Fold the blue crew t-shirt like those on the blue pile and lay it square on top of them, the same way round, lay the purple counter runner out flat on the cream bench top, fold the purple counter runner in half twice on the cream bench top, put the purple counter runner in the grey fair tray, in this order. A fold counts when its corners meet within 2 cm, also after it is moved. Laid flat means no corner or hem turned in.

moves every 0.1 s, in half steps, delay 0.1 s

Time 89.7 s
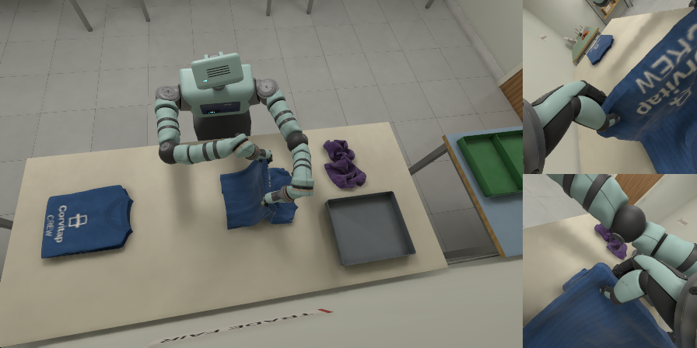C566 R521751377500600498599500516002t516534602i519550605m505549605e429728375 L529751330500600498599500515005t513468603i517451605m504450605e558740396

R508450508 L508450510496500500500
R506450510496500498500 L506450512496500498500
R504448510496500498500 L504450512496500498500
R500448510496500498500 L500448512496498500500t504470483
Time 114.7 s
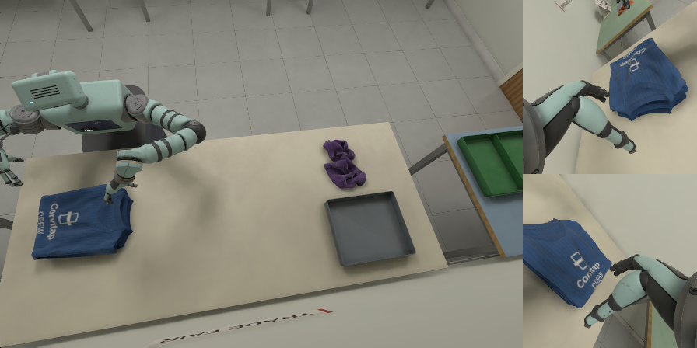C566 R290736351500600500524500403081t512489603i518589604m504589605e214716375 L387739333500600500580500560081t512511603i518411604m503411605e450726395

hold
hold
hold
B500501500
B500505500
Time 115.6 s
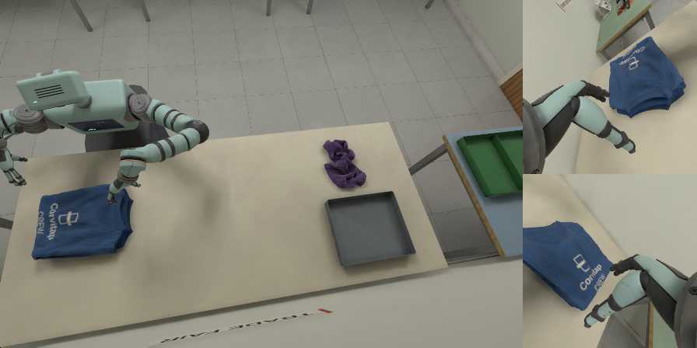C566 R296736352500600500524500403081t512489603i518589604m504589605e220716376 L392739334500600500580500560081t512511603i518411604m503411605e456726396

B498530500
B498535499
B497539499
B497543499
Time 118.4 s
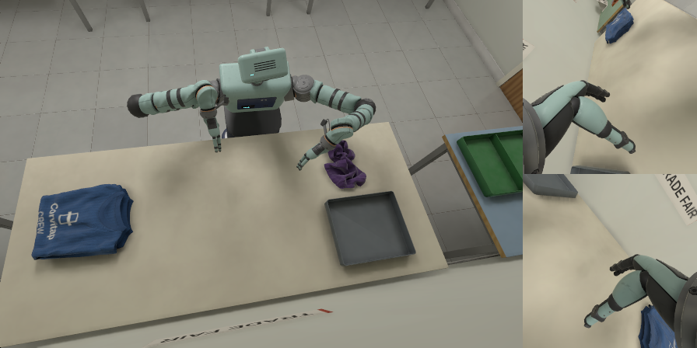C566 R477736393500600500521500402081t512489603i518589604m504589605e401716419 L573739373500600500582500558081t512511603i518411604m503411605e637726433

B497548499
R496498502 B497545499
B497540499
B498536499
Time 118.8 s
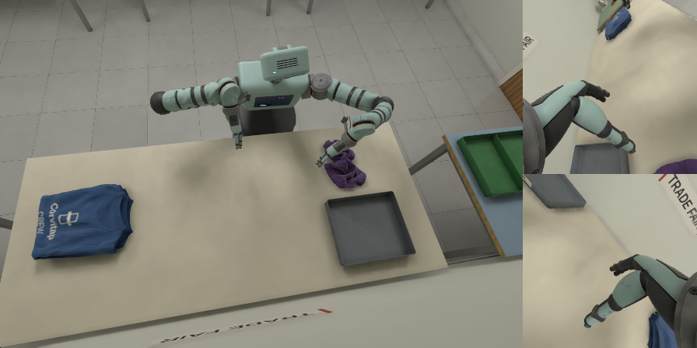C566 R497736397500600500521500402081t512489603i518589604m504589605e420716424 L592739377500600500582500558081t512511603i518411604m503411605e657726437

B498531499
B498526499
B499521500
B499517500
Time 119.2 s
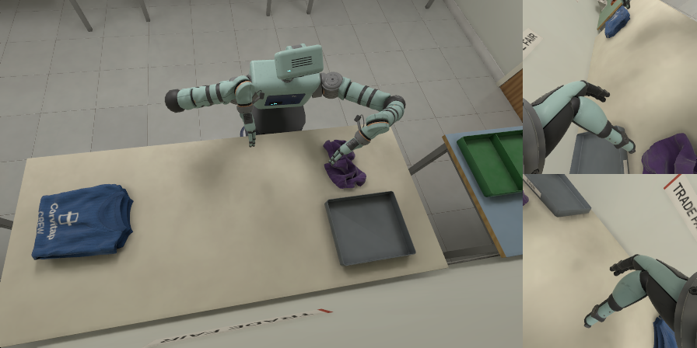C566 R507736400500600500521500402081t512489603i518589604m504589605e430716426 L603739379500600500582500557081t512511603i518411604m503411605e666726438

B499512500
B499506500
hold
hold
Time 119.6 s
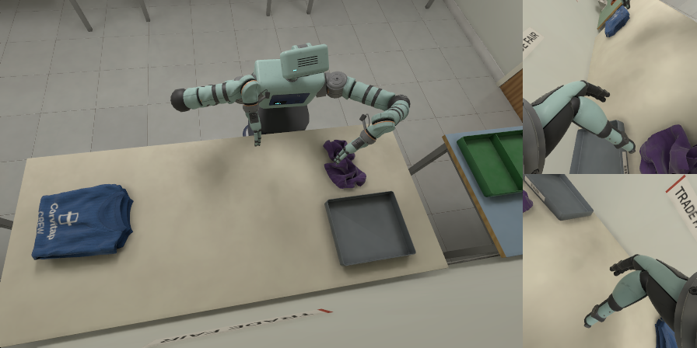C566 R511736401500600500521500402081t512489603i518589604m504589605e435716427 L607739380500600500582500557081t512511603i518411604m503411605e672726439

hold
hold
hold
L504502506500502500500t500498501i500502501m500502500
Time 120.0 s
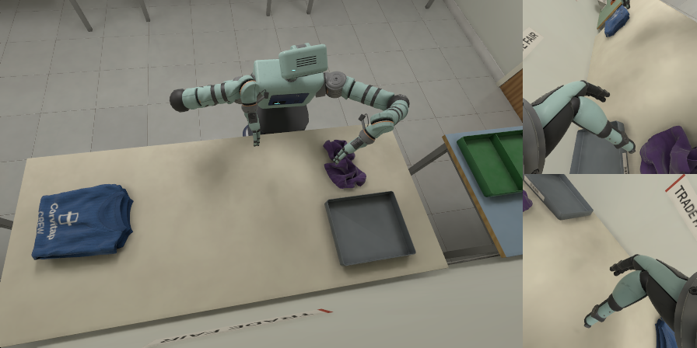C566 R511736401500600500521500402081t512489603i518589604m504589605e435716427 L606739379500600500582500557081t512511603i518411604m503411605e672726439

L506506508498504502500t500493501i500508501m500508500
L508512508498504504500t500488501i500512501m500512500
L512516512498506504500t500488501i500512500m500512500
L516522514498510504500i500511500m500512500
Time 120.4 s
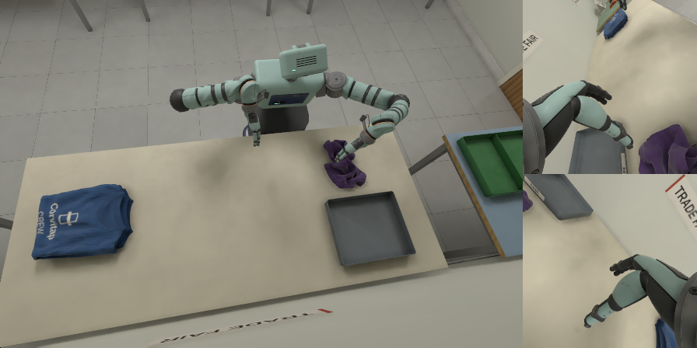C566 R511736401500600500521500402081t512489603i518589604m504589605e435716427 L608742381498600499583502555069t512503604i518421605m503421605e673728441

L520526516498510504500t500495499i500512500m500512500
L520528516498510506500t500497498i500505500m500507500
L520528516498510506500t500493499i500505500m500505500
L520528516498510506500i500501500m500501500
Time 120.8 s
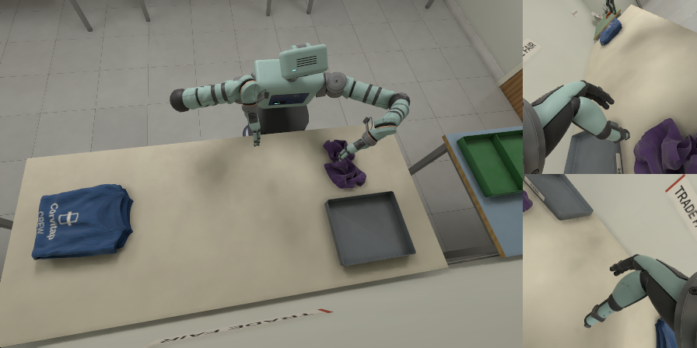C566 R511736401500600500521500402081t512489603i518589604m504589605e435716427 L612748384494600497587506548049t512494605i518432605m503433605e677731447

L518528518498512506500t501493500i500508499m500505499
L520528518498512504500t500499500i500502500m500502500
L520528516498510504500t500496500i500502500
L520528516498510506500t501484497i500509498m500505499
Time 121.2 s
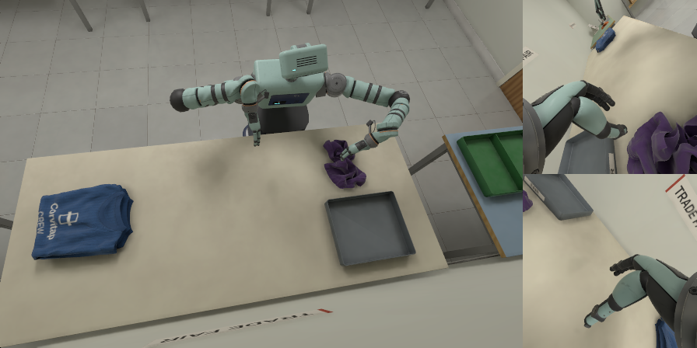C566 R511736401500600500521500402081t512489603i518589604m504589605e435716427 L617756387489599496591511540039t513488604i518437605m503436605e681735455

L520528516498510506500t500498500i500499500m500499500
L520528516498510504500m500499500
L518528516498512504500
L518528516498510506500
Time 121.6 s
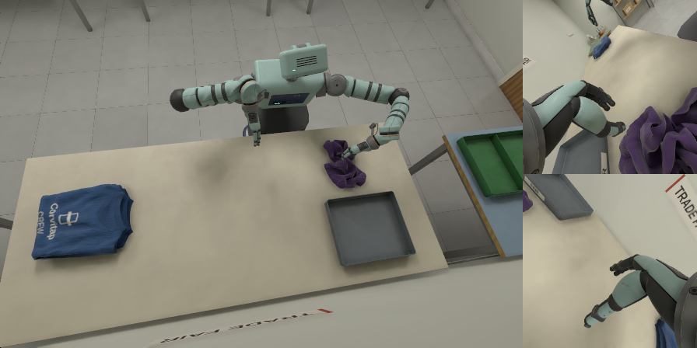C566 R511736401500600500521500402081t512489603i518589604m504589605e435716427 L621763391485599495593516532036t513485604i518436605m503436605e683738461

L518526516498510506500
L516524516498510504500
L514520512498508502500
L510514510500506502500
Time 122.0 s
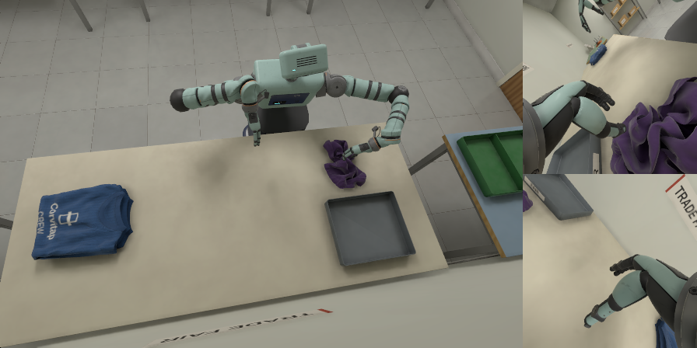C566 R511736401500600500521500402081t512489603i518589604m504589605e435716427 L624768393481598495595520526037t513486604i518436605m503436605e684739464

L506508508500504502500
L504502504
hold
hold
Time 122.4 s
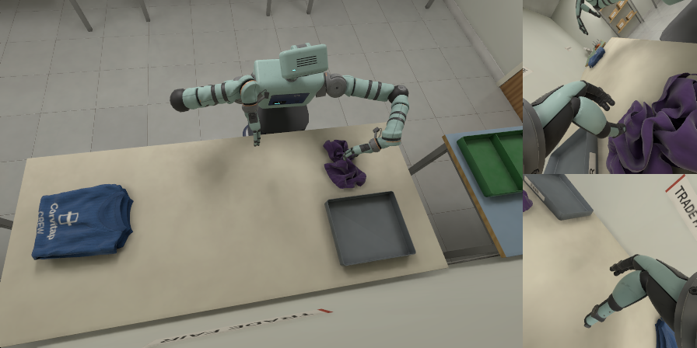C566 R511736401500600500521500402081t512489603i518589604m504589605e435716427 L626770394480598495595521523037t513486604i518436605m503436605e685740466

hold
L496498512
L494498520500502502500t500499500
L492498532500502504500i500501500m500501500
L490498540498502504500t500498500i500502500
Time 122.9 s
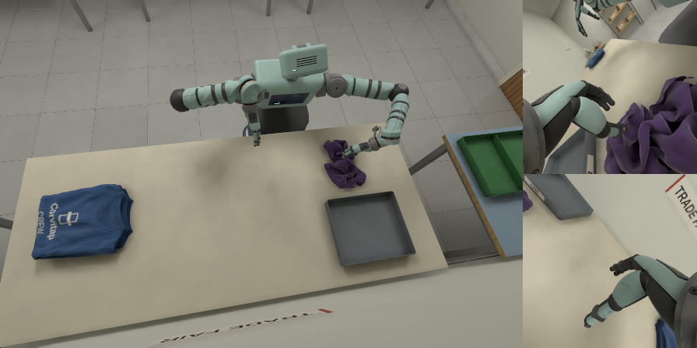C566 R511736401500600500521500402081t512489603i518589604m504589605e435716427 L625770397479598495595522523037t513485604i518436605m503436605e685739468

L490498546498502504500t500495500i500503500
L490498548500504504500t500498500i500502500m500502500e500472536
L488498548500504504500t500496500i500503500e502494534
L488500548500504504500t501491498i500506499m500504499e506516536
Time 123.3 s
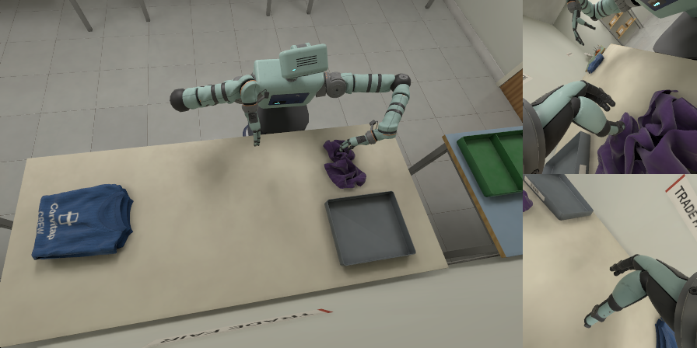C566 R511736401500600500521500402081t512489603i518589604m504589605e435716427 L622770407476597494595525520030t513482604i518439605m503438605e685731478

L488502548500502506500t500499500i500501500m501500500e508534536
L490504548500502506500t500496499i500503499m500502500e508552532
L490508548500504506500t499504501i500498501m500500501
L490512546500504504500
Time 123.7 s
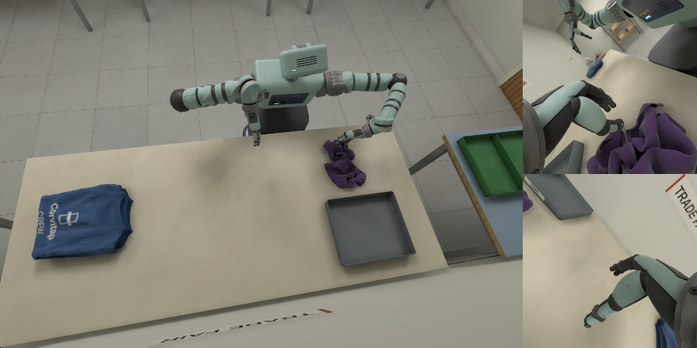C566 R511736401500600500521500402081t512489603i518589604m504589605e435716427 L620772416472596494594528519023t513477604i518442605m503440605e686738484

L488516542500504504500
L488520540500504506500
L488522536500504506500
L490524532500504504500
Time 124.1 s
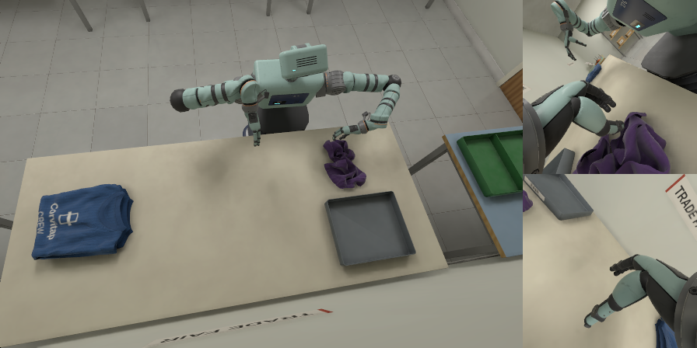C566 R511736401500600500521500402081t512489603i518589604m504589605e435717427 L617776425468595495593532516028t512481605i518440606m503440605e687749491

L492518524
L494512518500502502500
hold
hold
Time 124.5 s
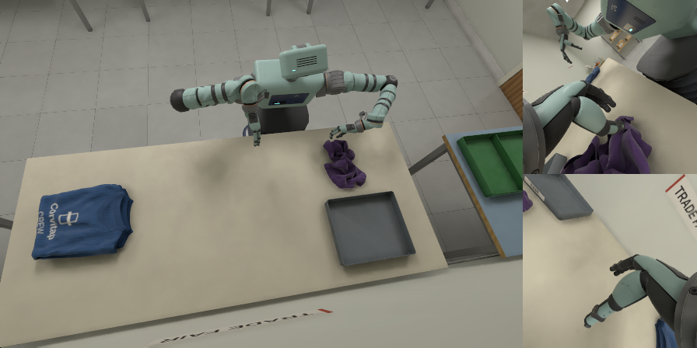C566 R511736401500600500521500402081t512489603i518589604m504589605e435717427 L615780429466594495593534514028t512481605i518440606m503440605e686754496

hold
L498502504
L496508504
L492512504
L492514502
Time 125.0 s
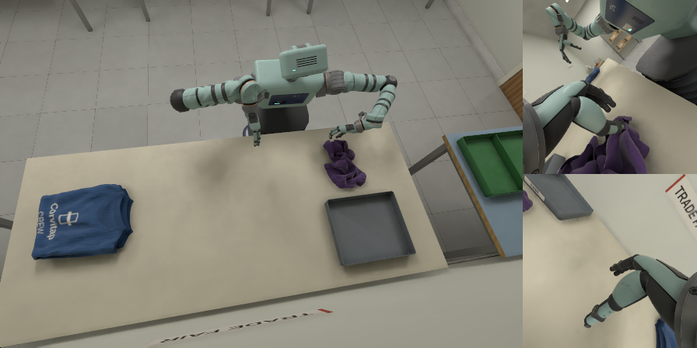C566 R511736401500600500521500402081t512489603i518589604m504589605e435717426 L615782429466594495593534514028t512481605i518440606m503440605e686755496

L492516502
L492518504
L492518504e500500496
L492518504
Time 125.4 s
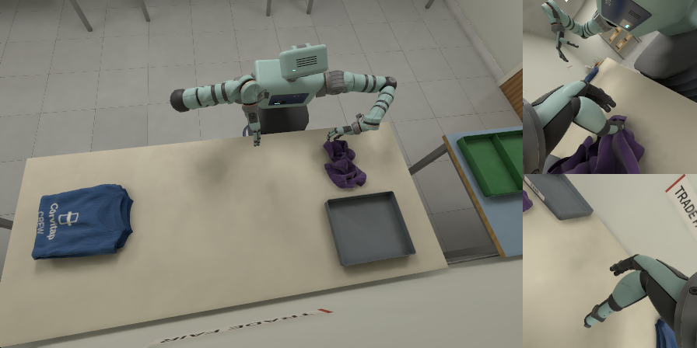C566 R511736401500600500521500402081t512489603i518589604m504589605e435717427 L613786429466594495593534514028t512481605i518440606m503440605e686756495

L490518504
L492518502
L494512502
L496508504
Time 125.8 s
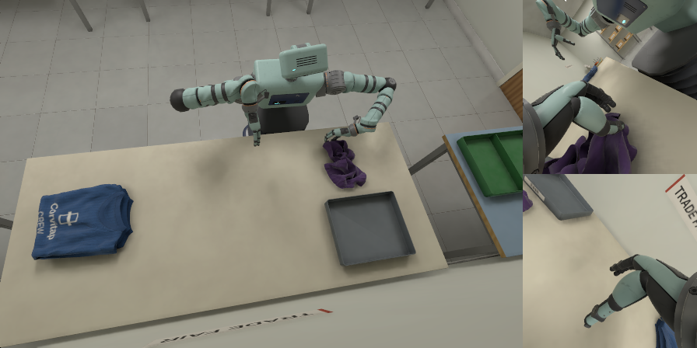C566 R511736401500600500521500402081t512489603i518589604m504589605e435716427 L611791430466594495593534514028t512481605i518440606m503440605e686758495

L496502504
L498498502
hold
hold
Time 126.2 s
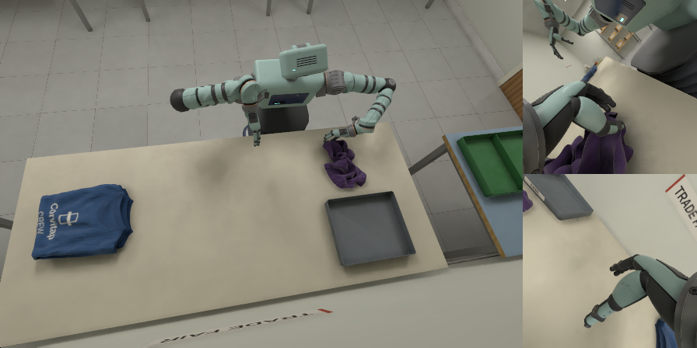C566 R511736401500600500521500402081t512489603i518589604m504589605e435716427 L611792430466594495593534514028t512481605i518440606m503440605e686758494

L498500500t500499500i500501500m500501500
L494502500t500498500i500502500m500502500
L494502500t501495499i500504499
L494502500t501490498i500507498m500503499
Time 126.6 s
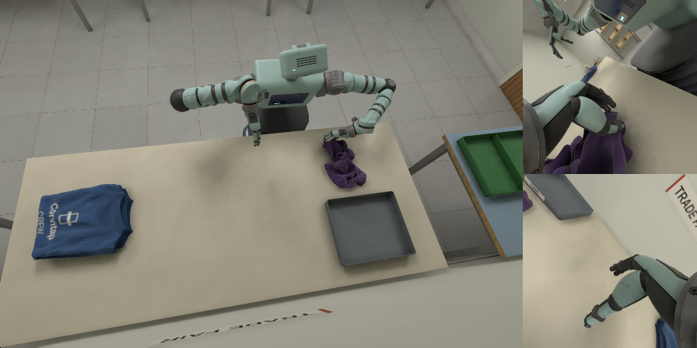C566 R511736401500600500521500402081t512489603i518589604m504589605e435716427 L610792429466594495593534514026t513480605i518442606m503441605e686758494

L494502498t501485496i500510497m500505498
L494500498
L496500500t500494498i500504499
Lt500501501i500500501m500501501
